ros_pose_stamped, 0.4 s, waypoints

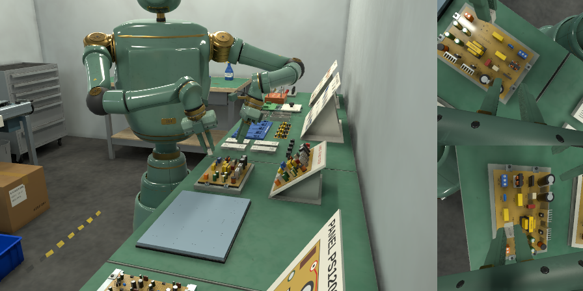R 434 98 909, -2 32 -95, 32 90 30, 14. L 389 224 919, 0 -36 -93, -99 15 -6, 28. Base. Camera 1541 -162 1306, -91 24 -32, 26 97 0
right_pose: {position: {x: 0.4336, y: 0.0984, z: 0.9093}, orientation: {x: -0.160, y: -0.974, z: -0.157, w: 0.034}}
right_gripper: {position: 0.0141}
left_pose: {position: {x: 0.3885, y: 0.2240, z: 0.9186}, orientation: {x: 0.637, y: -0.748, z: 0.140, w: 0.118}}
left_gripper: {position: 0.0282}
base: {forward: 0.0000, left: 0.0000, turn_left: 0.000}

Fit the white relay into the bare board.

right_pose: {position: {x: 0.4575, y: 0.0964, z: 0.8785}, orientation: {x: -0.268, y: -0.963, z: -0.003, w: 0.000}}
right_gripper: {position: 0.0091}
left_pose: {position: {x: 0.3819, y: 0.2919, z: 0.9062}, orientation: {x: 0.595, y: -0.804, z: 0.008, w: 0.004}}
base: {forward: -0.0001, left: 0.0001, turn_left: 0.000}
